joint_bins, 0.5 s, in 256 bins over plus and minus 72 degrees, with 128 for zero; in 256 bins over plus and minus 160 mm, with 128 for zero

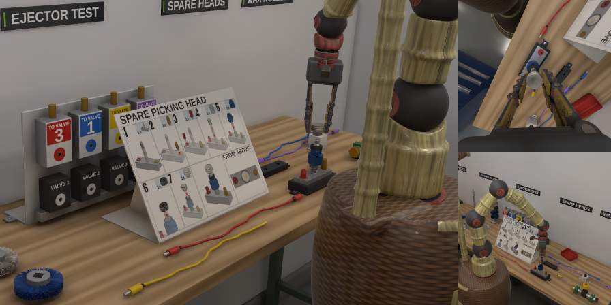R joints 18 -5 36 110 1 38 22, 437 -132 177, 2 0 -100, 66 75 1, 34. Torso joints 275. Base. Camera -800 1128 692, 75 -58 -33, -60 -80 6

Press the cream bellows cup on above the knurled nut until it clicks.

128 127 129 130 128 127 128 0 128 128 128 128
